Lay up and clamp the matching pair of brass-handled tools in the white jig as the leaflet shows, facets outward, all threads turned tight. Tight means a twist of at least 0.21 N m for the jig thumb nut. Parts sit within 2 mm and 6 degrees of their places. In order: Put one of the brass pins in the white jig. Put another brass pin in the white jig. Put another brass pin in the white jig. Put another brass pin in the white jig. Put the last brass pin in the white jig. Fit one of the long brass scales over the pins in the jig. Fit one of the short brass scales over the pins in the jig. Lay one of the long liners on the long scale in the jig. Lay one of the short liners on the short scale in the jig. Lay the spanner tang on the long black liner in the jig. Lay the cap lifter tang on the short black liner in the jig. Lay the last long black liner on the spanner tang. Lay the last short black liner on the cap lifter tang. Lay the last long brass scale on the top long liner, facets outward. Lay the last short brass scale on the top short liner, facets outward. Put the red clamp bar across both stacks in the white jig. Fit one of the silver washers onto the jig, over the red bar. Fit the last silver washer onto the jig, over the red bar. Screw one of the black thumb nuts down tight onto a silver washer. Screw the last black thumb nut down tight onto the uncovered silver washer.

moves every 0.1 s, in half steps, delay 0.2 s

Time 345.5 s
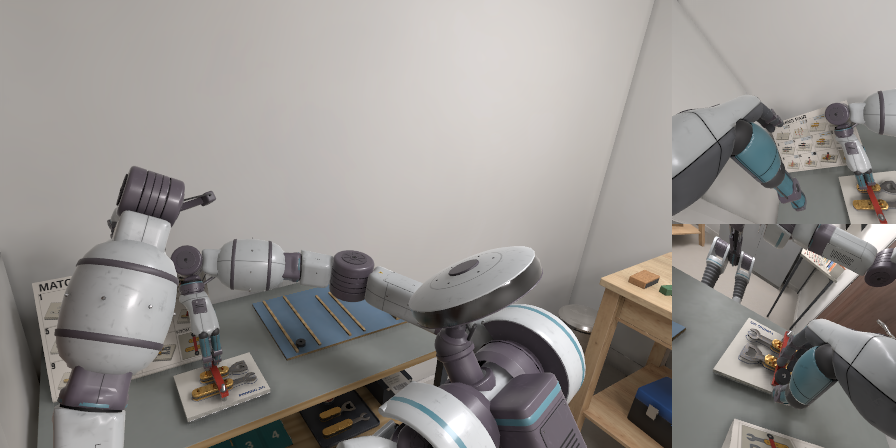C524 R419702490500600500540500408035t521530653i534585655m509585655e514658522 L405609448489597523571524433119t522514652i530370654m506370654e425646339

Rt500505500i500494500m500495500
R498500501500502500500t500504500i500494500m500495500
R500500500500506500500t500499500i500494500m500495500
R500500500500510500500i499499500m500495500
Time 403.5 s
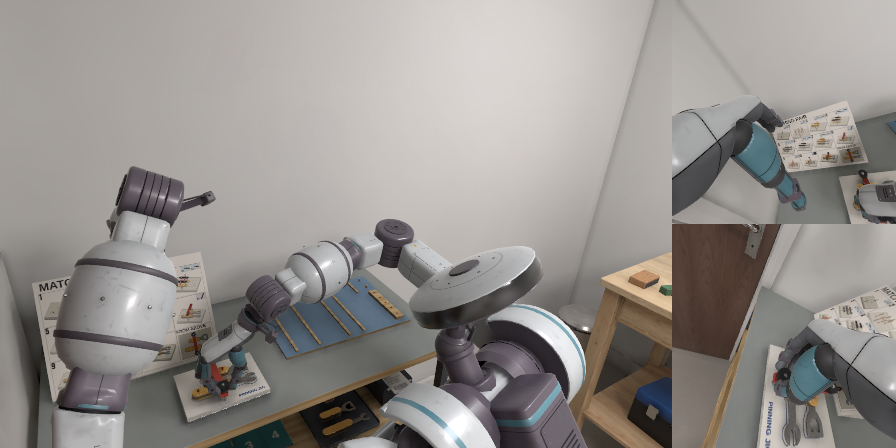C524 R436703462501600499400501492019t522539653i534576655m509580654e542649550 L405609448489597523571524433119t522514652i530370654m506370654e426646338

R499498503503600501500e440456439
R499498503504606500500
R499498503503610498500e423466414 Le502498496
R499498503503612498500e429446403
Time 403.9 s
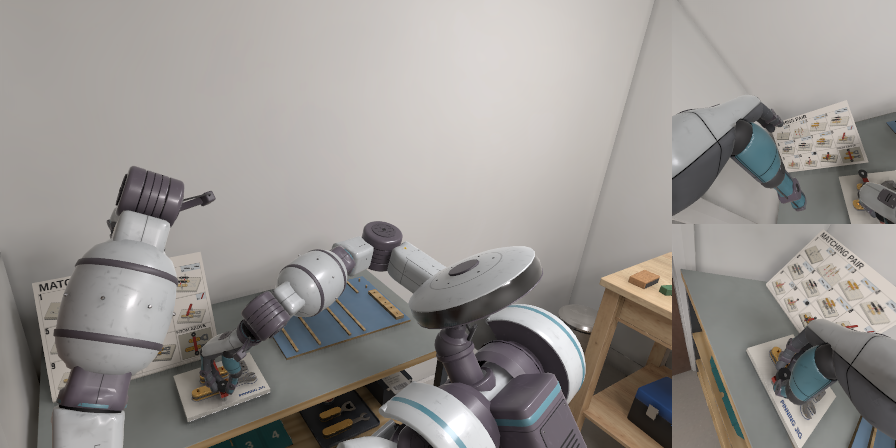C524 R435703462500600499426501567019t523539653i534576655m509580654e530643538 L405609448489597523571524434119t522514652i530370654m506370654e426645338

R501498502503612498500e432456401
R502498503503612498500e437488409 Le498500504
R502498503502600499500t499517495m500495498e449488421
R504498502503578498500e467480438
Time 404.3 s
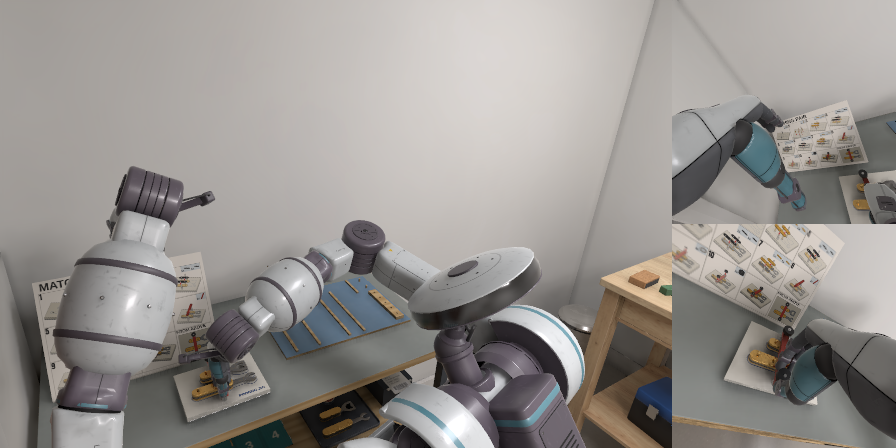C524 R435703463500600499488501599019t523538653i534575655m509579654e516637520 L405609448489597523571524433119t522514652i530370654m506370654e426645338

R504498502502550499500
R504498502501522497500e492496484
hold
hold
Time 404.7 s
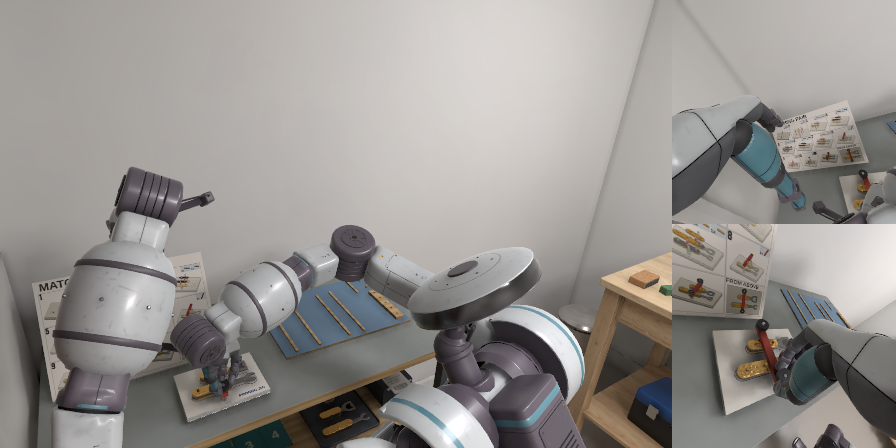C524 R435703463500600500528500596019t522538653i534575655m509579654e511635511 L405609448489597523571524433119t522514652i530370654m506370654e426646338

hold
Rt500509498i499496499m500497499
Rt500499500i500499500m500499500
Ri500501500m500501500
R504500500498494501500
R502500499498484501500t499501500i500501500m500502500
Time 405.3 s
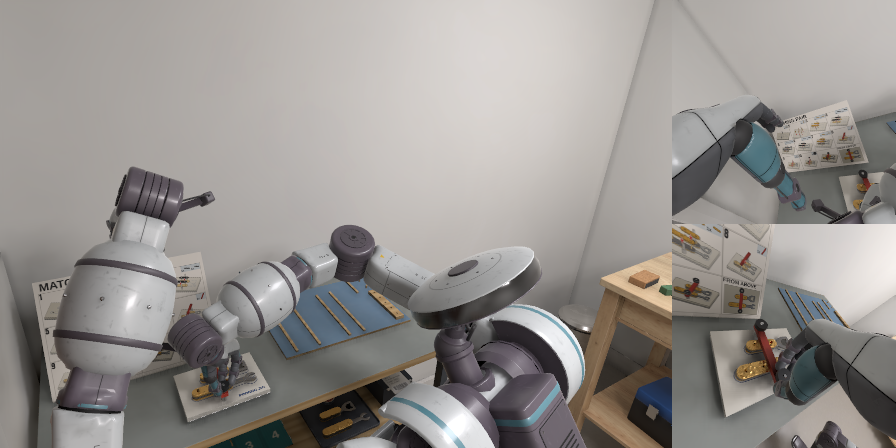C524 R435703463501600500528500596022t523535654i534575655m509579654e511635511 L405609448489597523571524433119t522514652i530370654m506370654e426646338

R502500499500472500500t499500500i500501500m500502500
R502500499500450500500t499497499i500506500m500505500
R501500497498428501500t498495499i500510499m500506500e535478544
R502500499498408501500t498495499i500507500
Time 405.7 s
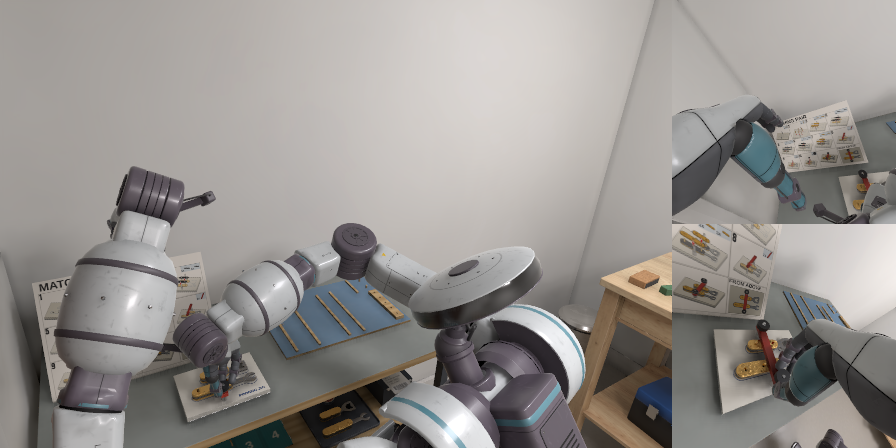C524 R435703463501600501515499599026t523533654i534577655m509581654e514633514 L405609448489597523571524433119t522514652i530370654m506370654e426646338

R502500499498396501500t499498500m500501501e553520583
R502500499498392501500
R500502500498392501500t500501500
R500500500498392501500t500501500e576526589
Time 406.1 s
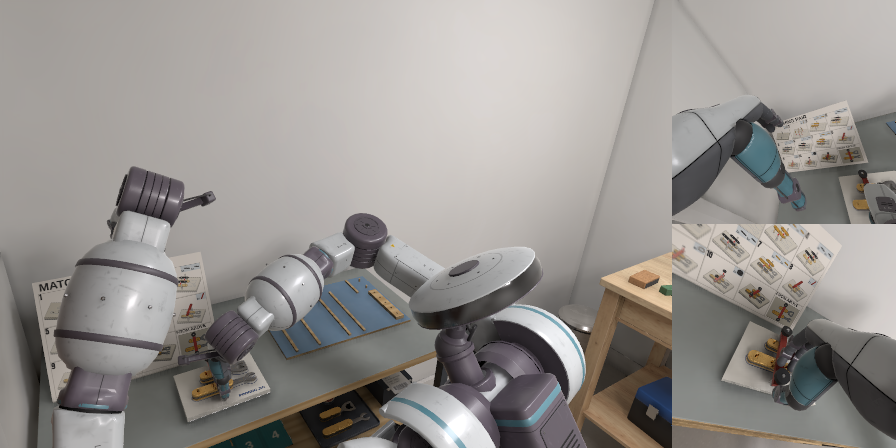C524 R436703463501600501451500587037t521529653i534586655m509586655e524634529 L405609448489597523571524433119t522514652i530370654m506370654e426646338

R503500498498392501500
R504498500497398502500e569542575
R503500501497404502500
R501498502497412502500
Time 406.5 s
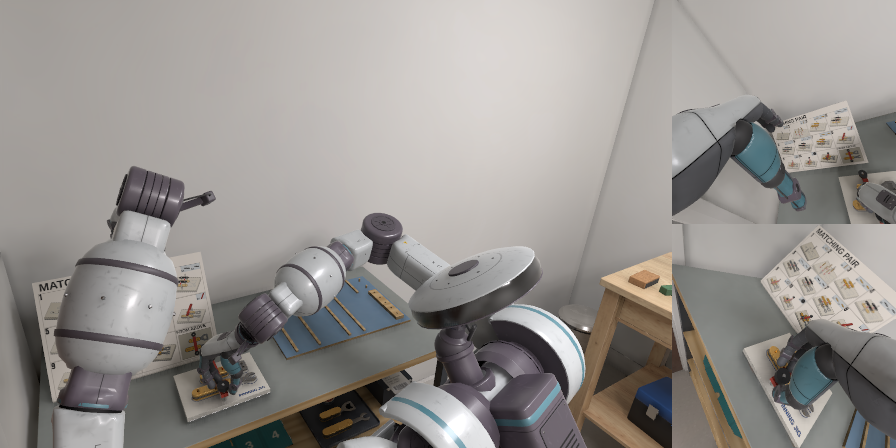C524 R436703463501600502404501529036t521530653i534586655m509586655e538640544 L405609448489597523571524433119t522514652i530370654m506370654e426646338

R500500500497418502500
R498498501497422502500e520546523
R500500500498424501500
R498498501498426501500
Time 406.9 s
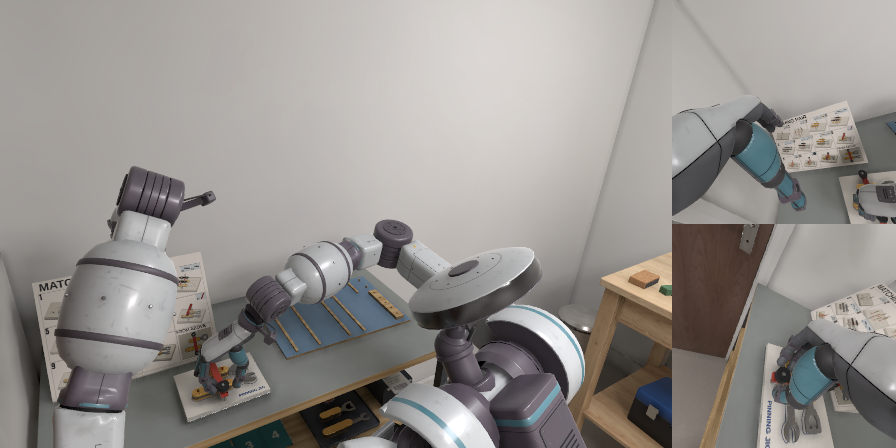C524 R436703463501600501405501469036t521530653i534586655m509586655e544650551 L405609448489597523571524433119t522514652i530370654m506370654e426646338

R500502500497426499500
R498502501497422499500
R498502501498416501500
R497502499498410501500e447546458
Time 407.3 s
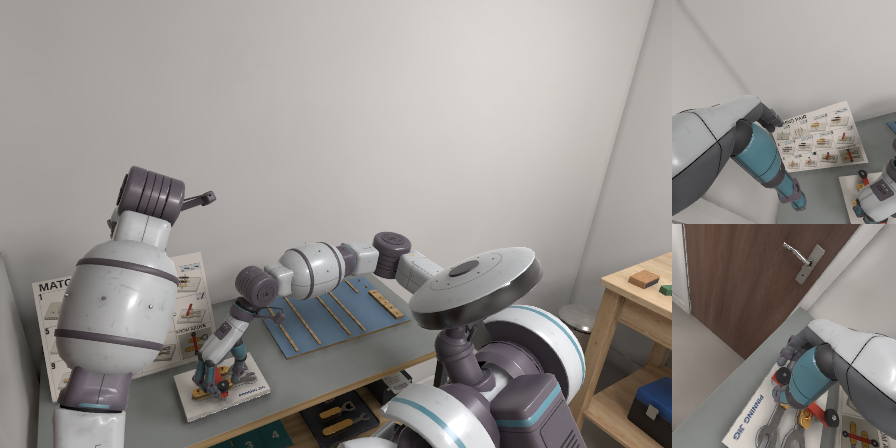C524 R436702463501600501434501425036t521530653i534586655m509586655e541662550 L405609448489597523571524433119t522514652i530370654m506370654e426646339

R497502499500402500500
R497500499500404500500e430508435
R498500497500420500500e438492440
R497500499500446500500
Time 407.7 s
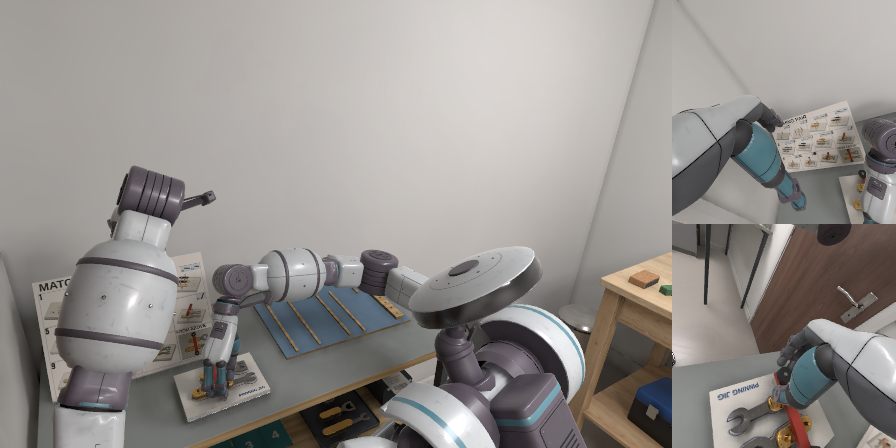C524 R436702463500600500495500400036t521530653i534586655m509586655e528669540 L405609448489597523571524433119t522514652i530370654m506370654e426646338

R499500498500472500500
R500500500
hold
hold
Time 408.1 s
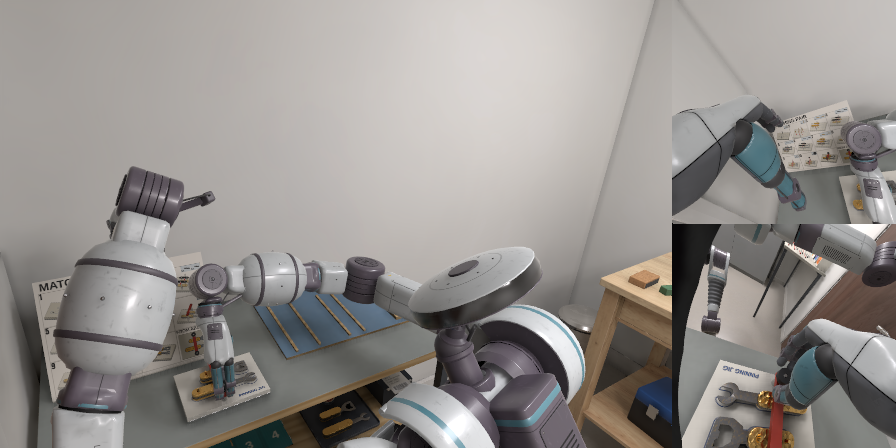C524 R436702463500600499528499404036t521530653i534586655m509586655e523668534 L405609448489597523571524433119t522514652i530370654m506370654e426646338

Rt500502500i500496500m500496500
Rt500505500i500494500m500494500
R500500500500502500500i500494500m500494500
R500500500500504500500t500504500i500494500m500494500
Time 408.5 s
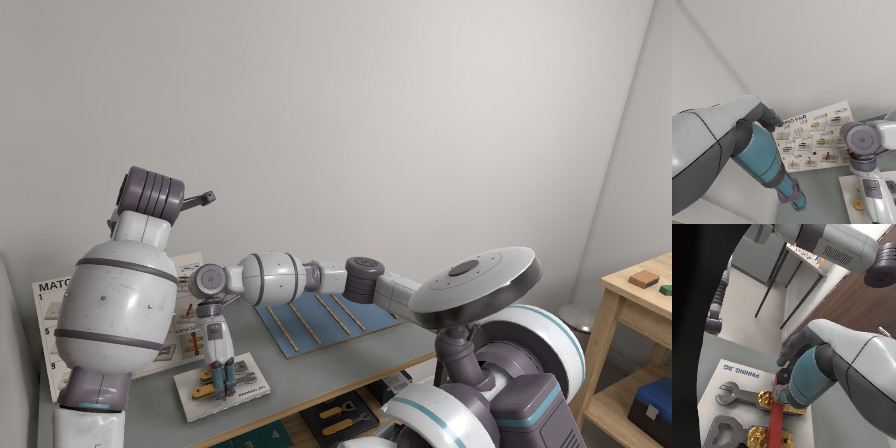C524 R435702463500600499528499404030t521532653i534582655m509582655e523668534 L405609448489597523571524433119t522514652i530370654m506370654e426646338

R500500500500506500500t500503500i500494499m500499499
R500502500500510500500t500504500i500494500m500500499
R498502501500528500500t500503499i499498499m500496498e522494524
R498500501500550500500t501508498i499496499m499492498
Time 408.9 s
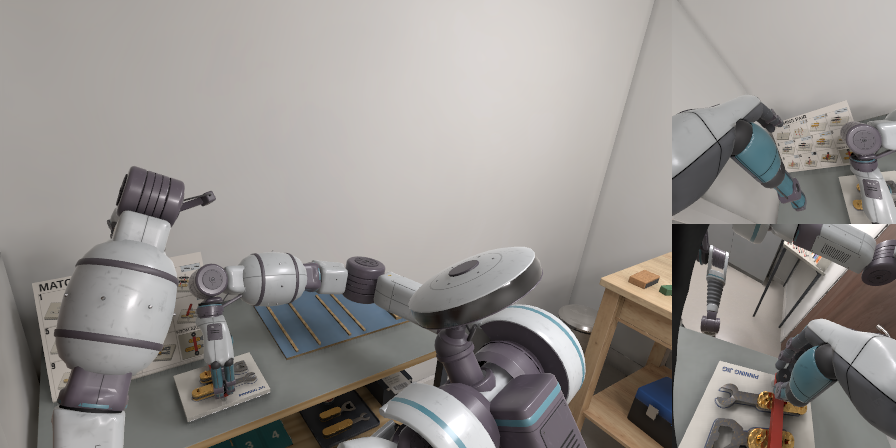C524 R435702463500600500523500403023t521535653i534576655m509580655e523668535 L405609448489597523571524433119t522514652i530370654m506370654e426646338

R500500500500574500500t502514496i498493497m499491497e557486556
R501500502499590503500t502516495i498491497m499491497
R501498502499592503500t501517495i498491497m500491497e571460559
R501498502497586502500t501516496
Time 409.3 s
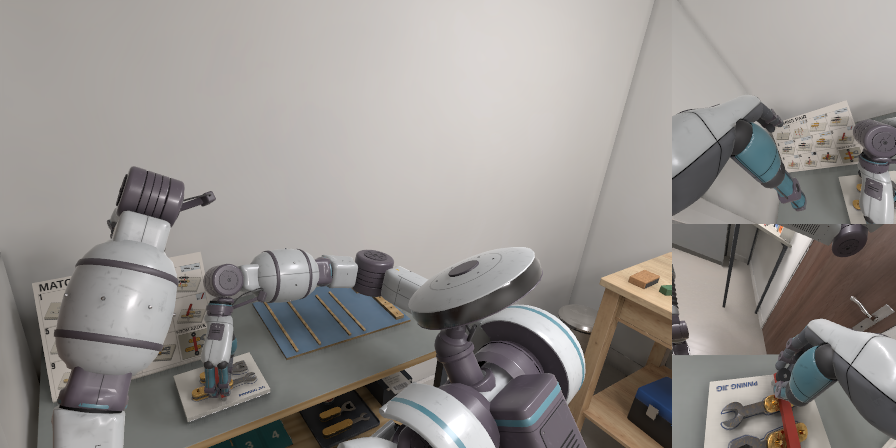C524 R435703463501600501475501403019t522537653i534576654m508578654e534665545 L405609448489597523571524433119t522514652i530370654m506370654e426646338

R500498500498580501500t500515496e547430529
R500496500499576503500
R500496500499574503500
R500498500499572503500
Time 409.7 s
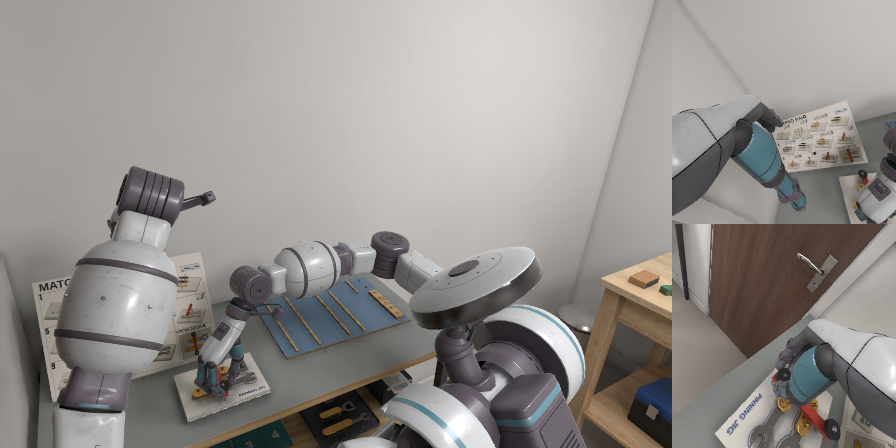C524 R435703463501600501425501434019t522537653i534576654m509577654e543651551 L405609448489597523571524433119t522514652i530370654m506370654e426646338

R500498500499574503500e500470493
R500498500501576502500e484520494
R498498501500578500500e469532484
R498498501500584500500
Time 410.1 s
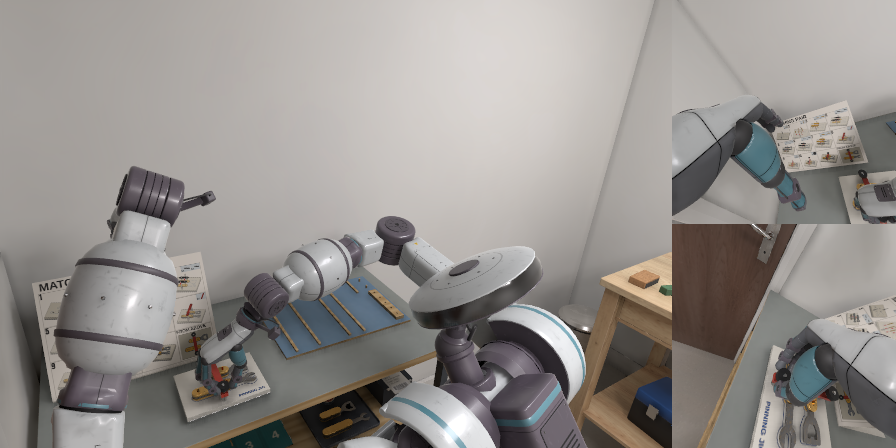C524 R435703463500600500402500482019t522537653i534576655m509578655e543646550 L405609448489597523571524433119t522514652i530370654m506370654e426646338

R500498500502592499500
R500498500503600501500e435464435
R500498500502606499500
R500500500502610499500e424464411
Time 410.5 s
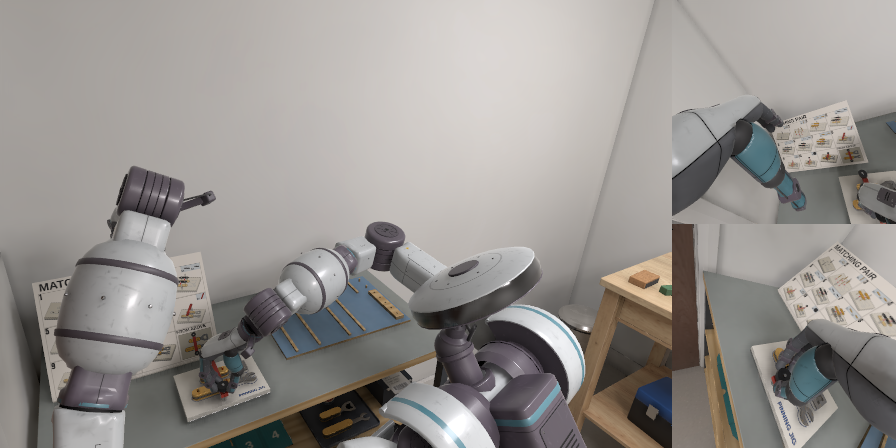C524 R435703463500600499411501546019t523537653i534576654m509577654e533644541 L405609448489597523571524433119t522514652i530370654m506370654e426646338

R500500500503612498500e429444400
R500498500503612498500e432462401
R500500500502610496500e437490409
R500500500501594497500e454486425
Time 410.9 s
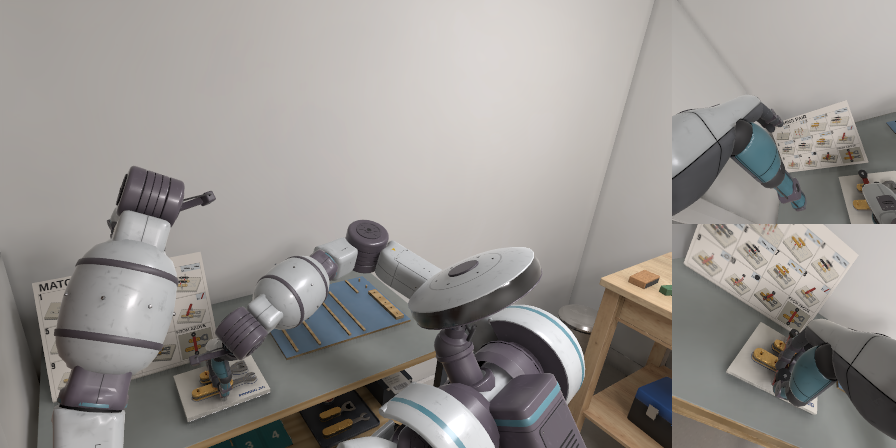C524 R435703463500600499473501596019t523537653i534576654m509577654e519637523 L405609448489597523571524433119t522514652i530370654m506370654e426646339

R503500501502572499500e469486444
R503498501502544499500
hold
R502500499t499516495
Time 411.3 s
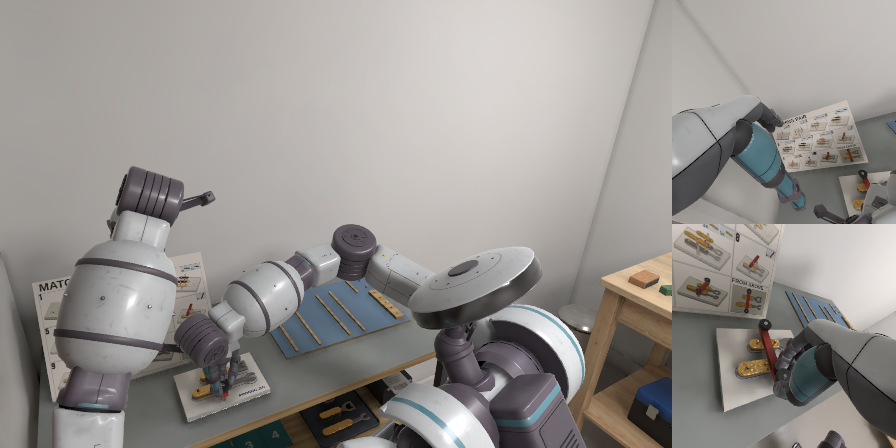C524 R435703463500600500526500596019t522537653i534576654m509577654e512635511 L405609448489597523571524433119t522514652i530370654m506370654e426646338

hold
Rt499515496i499493498m500493497
Rt499507498i499497499m500497499
Rt500499500i499500500m499500500
R503500501i500501500m500501500
R503500501500496500500
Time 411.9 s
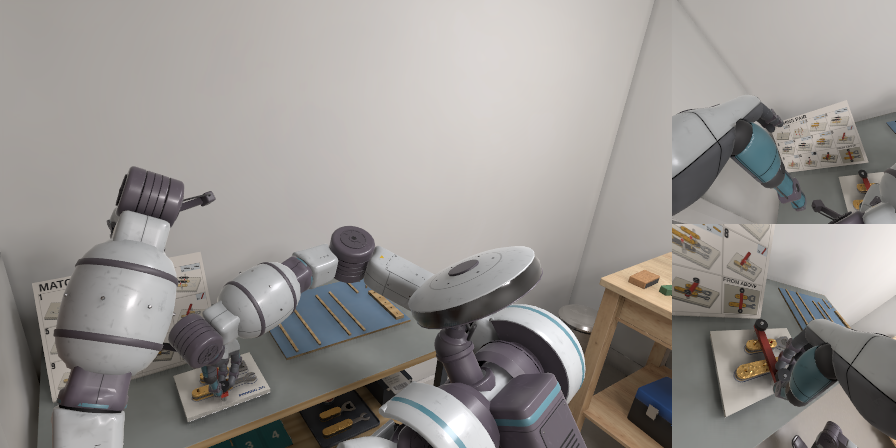C524 R435703463501600500528500596021t522536653i534576655m509577655e511636511 L405609448489597523571524433119t522514652i530370654m506370654e426646338

R502500499500488500500t499500500i500501500m500501500e506492506
R502500499500478500500t500499500i500502500m500502500
R502500499498458501500t500495500i500507500m500507500
R502500499498434501500t499494500i499509500m500507500e531476537
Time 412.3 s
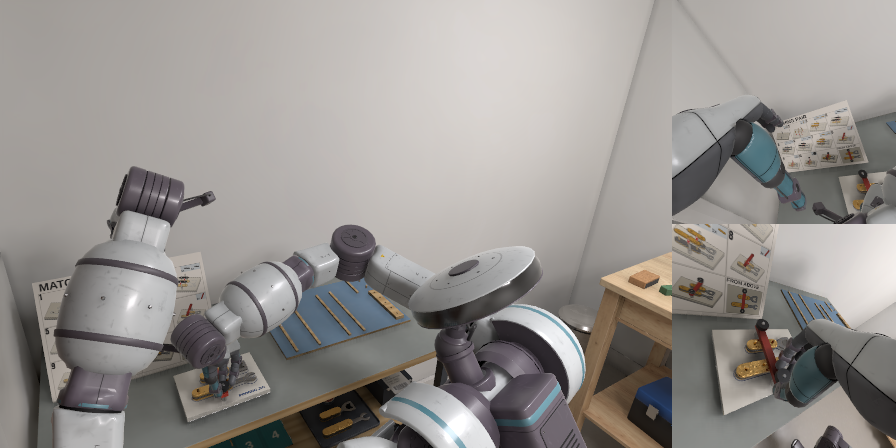C524 R435703463501600500520500598024t522534653i534578655m509579655e512634512 L405609448489597523571524433119t522514652i530370654m506370654e426646338

R501498502500414500500t499496500i500506500
R502496499500400500500t499500500i500502500e556496576
R502498499498394501500e565522594
R501500502498392501500
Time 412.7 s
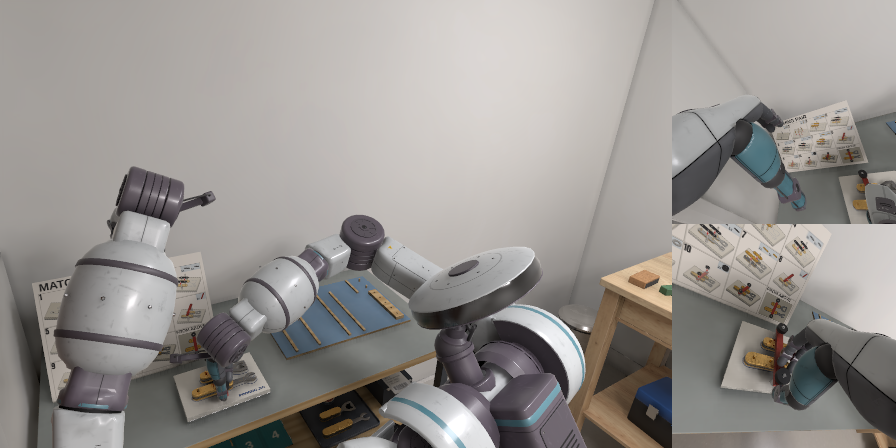C524 R435703463501600501463500593037t522529653i534586655m509585655e520631522 L405609448489597523571524433119t522514652i530370654m506370654e426646338

R499500503498390501500
R501498502497390502500
R503500501497398502500e572546580
R501500502497406502500
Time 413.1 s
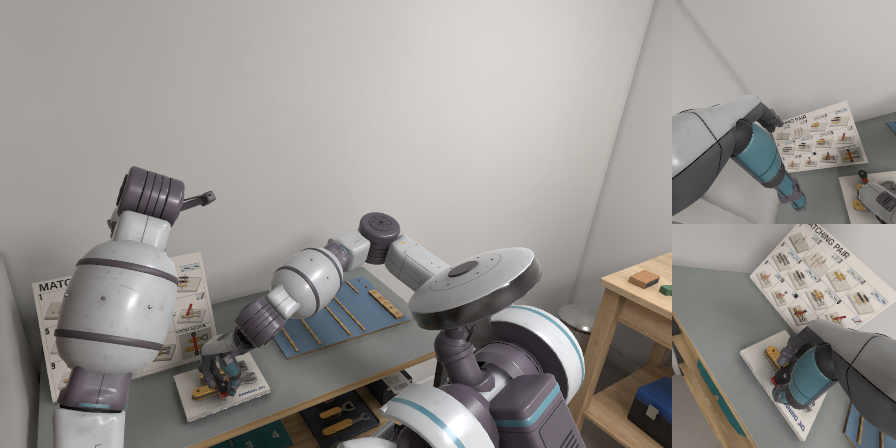C524 R436703463502600501408501539036t521530653i534586655m509586655e534638541 L405609448489597523571524433119t522514652i530370654m506370654e426646339

R499498503497412502500
R499500503497418499500
R498500504497424499500
R498502501497426499500e506552513
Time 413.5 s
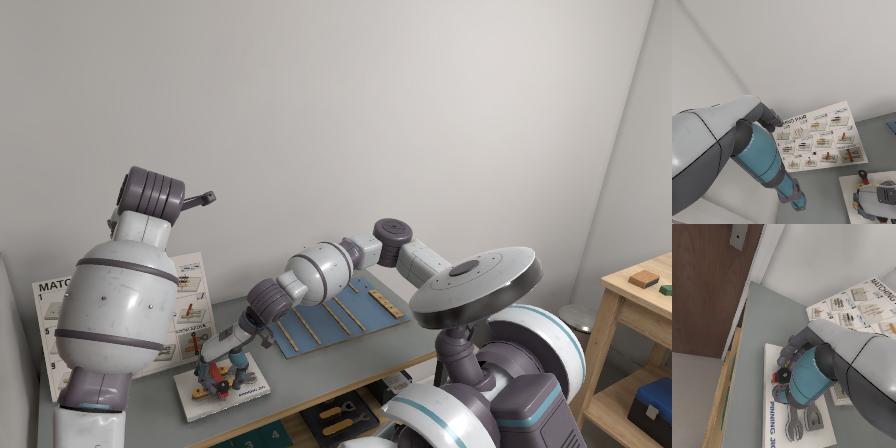C524 R436703463501600501403501476036t521530653i534586655m509586655e543647550 L405609448489597523571524433119t522514652i530370654m506370654e426646338

R499502503496426500500
R499500503497426499500e484542494
R499502503497424499500
R497500499498418501500
